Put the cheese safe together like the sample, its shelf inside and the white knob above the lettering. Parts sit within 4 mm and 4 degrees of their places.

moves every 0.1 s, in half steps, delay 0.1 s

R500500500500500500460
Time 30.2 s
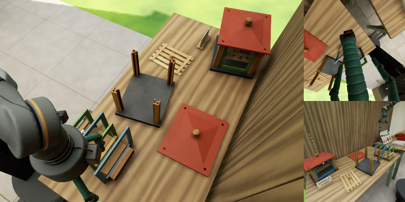C560 R456646282500600500449500414128e407553309

R499500504500496500460
R497500508500488500460
R497500523500468500460
R493500537500446500460
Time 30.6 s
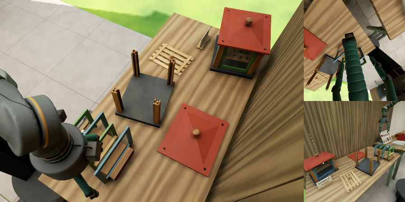C560 R456646284500600500459500409107e406552310

R491500550500430500460
R490500556500422500460
R490508556500418500460
R490522556500418500465
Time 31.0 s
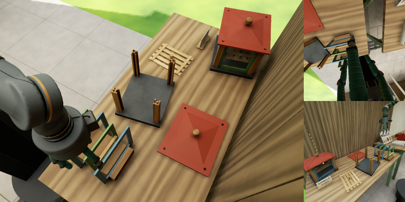C560 R454646295500600499514499401071e403549315

R490552556502420502500
R490586556502422502500
R489606552500426500500
R491610550500428500500
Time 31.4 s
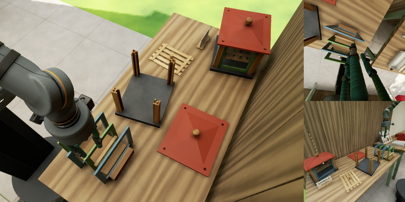C560 R452663307500600500567500425045e408551318

R492586540500444500500
R495552523502466500500
R497524510502484498500
R498508502
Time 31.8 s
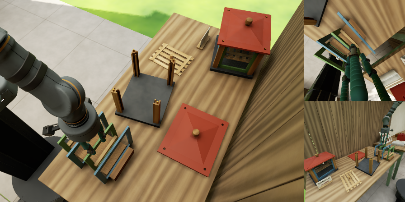C560 R451676313500600500586500449045e415555319

hold
R500500500500500500500
hold
R500506500
R500516502
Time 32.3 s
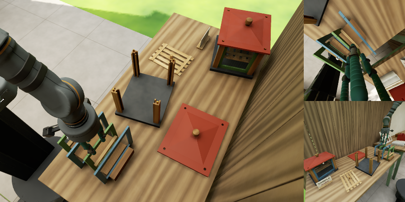C560 R450677313500600500586500449045e416555319

R501534504
R500550502
R500550500
R500540500
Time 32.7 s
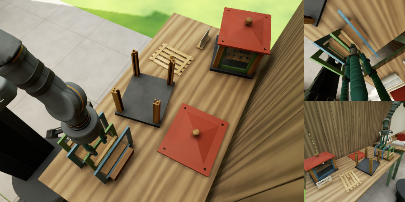C560 R450685314500600500586500449045e422560318

R498524500500498500500
R498510500
hold
hold
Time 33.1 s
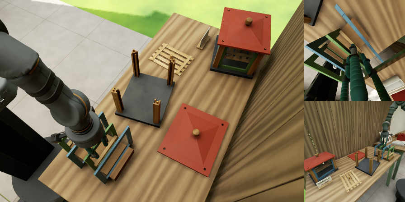C560 R450689314500600500586500450045e425562318

R502500500500500500460
R500500500500500500460
R500500500500500500460
R500500500500500500462
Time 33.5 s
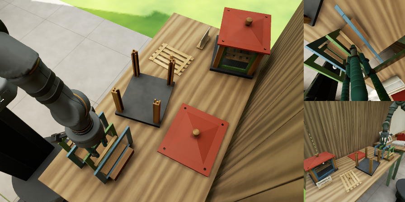C560 R450689314500600500586500450030e425562318

hold
hold
hold
hold
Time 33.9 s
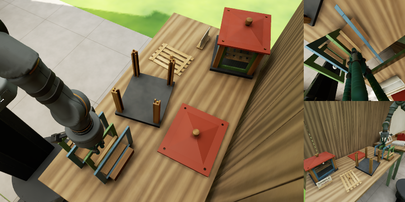C560 R450689314500600500586500450014e425562318

hold
hold
R500496500
R500488500
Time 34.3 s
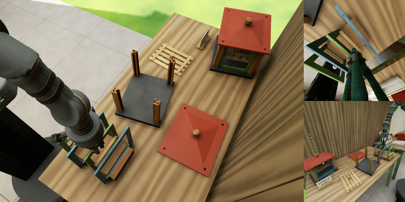C560 R450689314500600500586500450013e425562318

R500476500
R500454500
R500440500
R500450500
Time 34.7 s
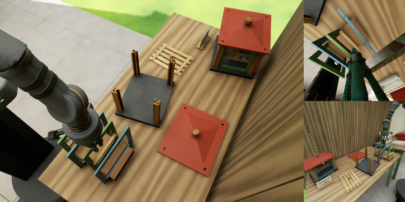C560 R450680314500600500586500450013e418557319

R500470500
R500488500
hold
hold
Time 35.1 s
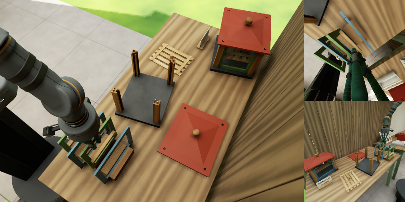C560 R450676314500600500586500450013e415555319

B500501500
B500507500
B500517500
R503500504 B500529500
B500539500
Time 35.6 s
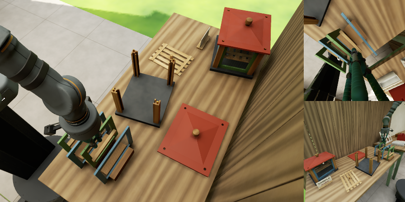C560 R452676317500600500586500450013e419555325

B499549500
B499556500
B500562499
B500565499
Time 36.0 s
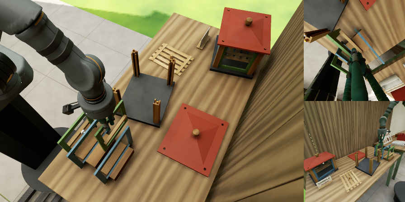C560 R463676337500600500586500450013e431555345

B500567500
B499566500
B499563500
B500558500
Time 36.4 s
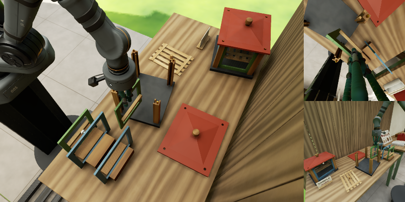C560 R478676361499600500586500450013e445555369

B500552500
B499544500
B500534500
B500523500
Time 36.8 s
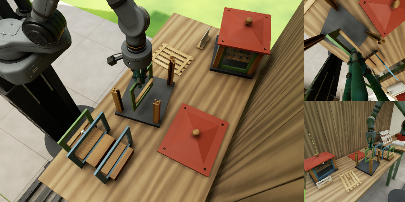C560 R489676380499600500586500450013e455555386

hold
hold
hold
hold
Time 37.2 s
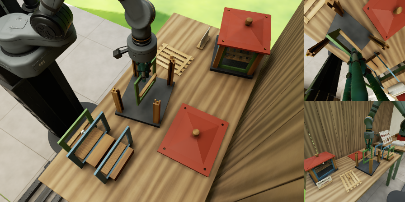C560 R491676383500600500586500450013e456555388

hold
hold
hold
hold
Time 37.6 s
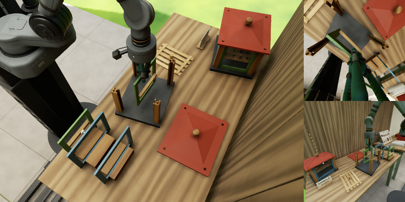C560 R491676383500600500586500450013e456555388

R500490500
R500472502
R500440502500502500500
R501410506500508500500
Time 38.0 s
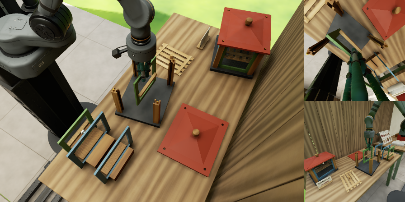C560 R491672383500600500586500449013e451552389

R501392520502522500500
R503386536502540500500
R505388550502556500500
R506398558502568500500
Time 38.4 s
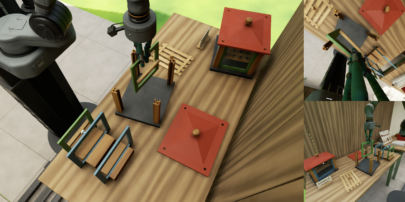C560 R492649388501600501573499432013e437547394

R507424564502576500500
R507450566502578500500
R508476568502578498500
R507494566502578498500
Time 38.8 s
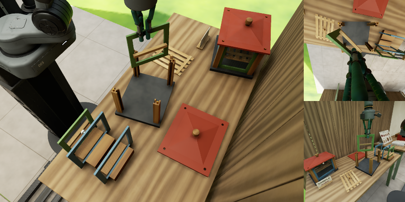C560 R493634401503600501527500404013e434546403

R507506564501574496500
R508514555501566496500
R506522540500548498500
R503526522500528500500
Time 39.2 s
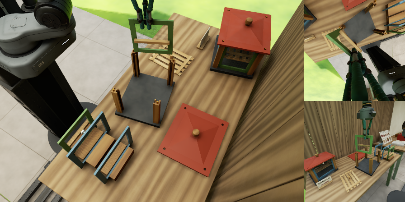C560 R495636414505600499476500403013e435546411

R501516508
R498506500502502498500
hold
hold
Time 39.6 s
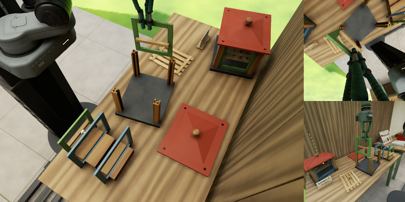C560 R495639416505600499468501405013e435547412

R498510498
R496522499
R496524499
R498518500
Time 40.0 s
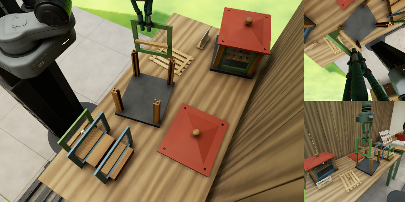C560 R494642416505600499468501405013e435547412

R496510501
R494506501
R496510501
R502516500500500502500
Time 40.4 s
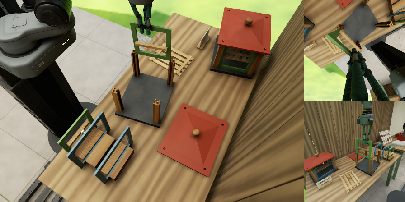C560 R493645416506600499468501405013e435547412

R508530499501500506500
R510544497501500508500
R510560497503500508500
R508572497
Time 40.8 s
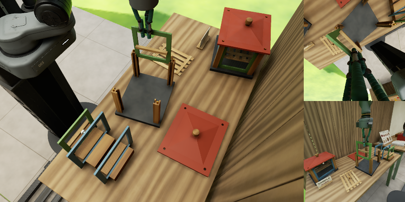C560 R495652415501600500468500405013e444550412

R504586497
R500596500
R500594500
R500586500
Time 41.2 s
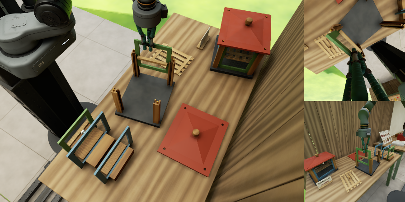C560 R495672415500600501468501405013e456556412

R500568500
R498550500
R500530498
R500518498
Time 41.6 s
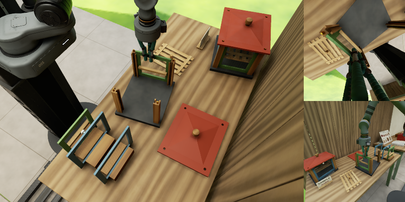C560 R496685415500600501468501405013e464562413

hold
hold
hold
R500498498498500500531
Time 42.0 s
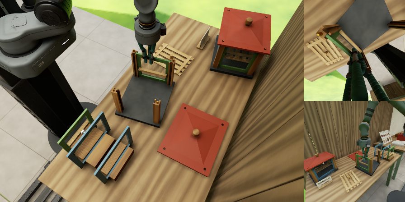C560 R496687415501600501468501405013e464562413

hold
R500496500500500500500
R500496500
R500486500
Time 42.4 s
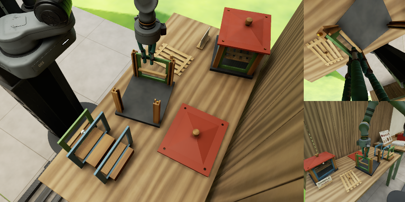C560 R496686415500600500468500405030e464562413

R500472500
R498442500
R498420498
R488428488500494500500e447466496
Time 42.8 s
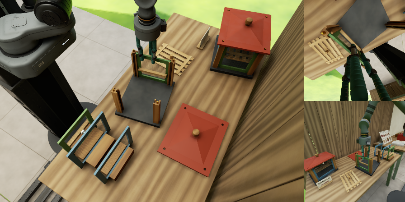C560 R496677415501600500468500405045e456556412

R476450473500488500500
R456476446500476502500
R436492420500464502500
R424500406500458502500
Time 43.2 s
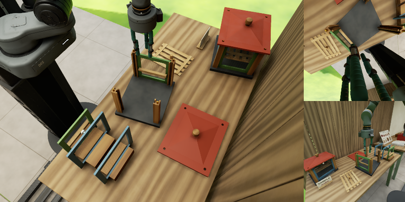C560 R489668407501600500481500402045e446550406

R422500404500458502500
R420500404498456500500
R422502408498458500500
R434502423498464502500e467494466
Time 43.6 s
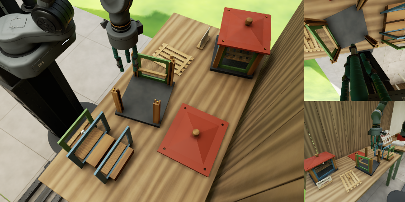C560 R474668389501600501509501400045e438547396

R450500436498472502500e483498492
R456500448498474502500e488500502
R449500443498472502500e487502494
R434500423498466502500e483502478
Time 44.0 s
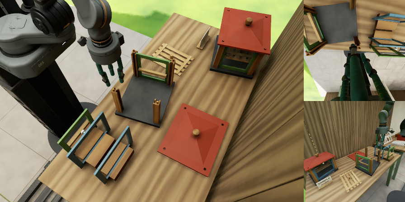C560 R460668373501600501535501406045e431546391

R424500406498460502500e481502464
R421500400496456503500e482504456
R421500402496456503500e483506452
R421500402498456502500e482510448
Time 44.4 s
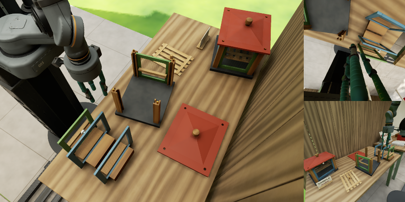C560 R444668353501600501561500421045e426547382

R421506402498456502500e481516440
R424520408496460503500e480518430
R437532424496468503500e481518426
R458536449498478502500e487518437
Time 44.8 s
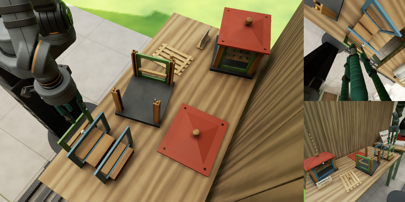C560 R428671334501600501582500443045e422550367

R480528473498488502500e495514464
hold
R500502500
hold
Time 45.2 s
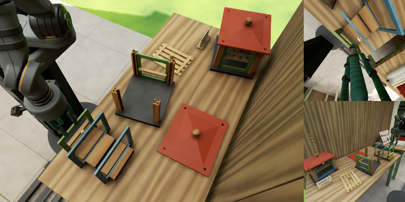C560 R424675329500600500586500449045e421553362

hold
hold
R502512498
R502526498
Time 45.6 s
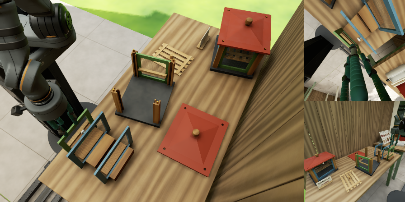C560 R424676329500600500586500449045e421553362

R502542498
R502552498
R500550500
R500538500
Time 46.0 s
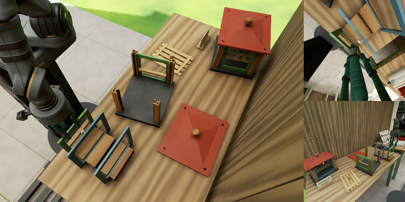C560 R425685328500600500586501449045e422559352

R500520500
hold
hold
hold
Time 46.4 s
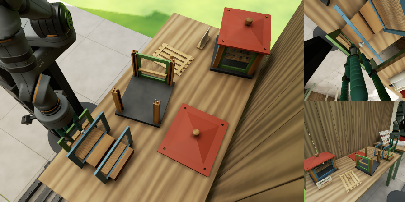C560 R425689328500600500586500449045e422560350

R500500500500500500460
R500500500500500500460
R500500500500500500460
R500500500500500500460
hold
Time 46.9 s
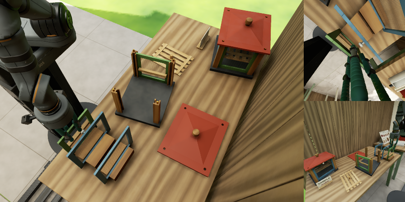C560 R425689328500600500586500449030e422560351

hold
hold
hold
hold
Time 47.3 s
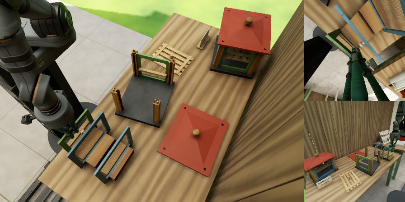C560 R425689328500600500586500449014e422560350

hold
R500498500
R500488500
R500474500
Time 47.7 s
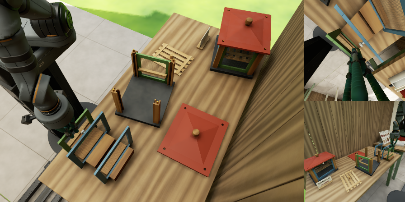C560 R425689328500600500586500449013e422560351

R500442500
R500410502
R502388502
R505382503502504500500
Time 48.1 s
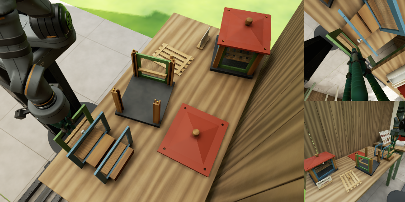C560 R425674328500600499586500449013e421550365

R520384513502514500500
R538390525502528500500
R556400538502540498500
R567410547504550497500
